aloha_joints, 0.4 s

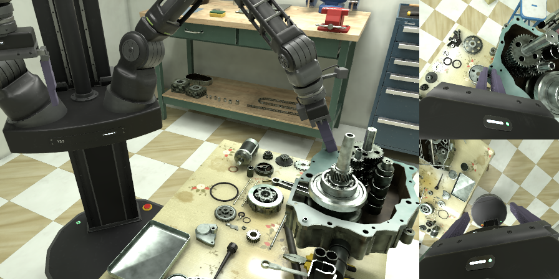R joints -42 4 -11 106 -17 81 34, 391 -91 1120, 0 0 -100, 0 -100 0, 110. L joints 45 21 13 94 -53 41 -118, 496 601 938, 20 39 -90, 89 -45 0, 11. Torso joints 556. Camera 1110 82 1421, -81 25 -53, 31 95 -1
[0.777, 0.365, 0.230, 1.640, -0.922, 0.711, -2.068, 0.10, -0.726, 0.066, -0.197, 1.852, -0.291, 1.413, 0.600, 1.00, 0.556]

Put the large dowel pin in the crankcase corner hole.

[0.777, 0.365, 0.230, 1.640, -0.923, 0.712, -2.068, 0.23, -0.726, 0.066, -0.197, 1.852, -0.291, 1.414, 0.600, 1.00, 0.556]
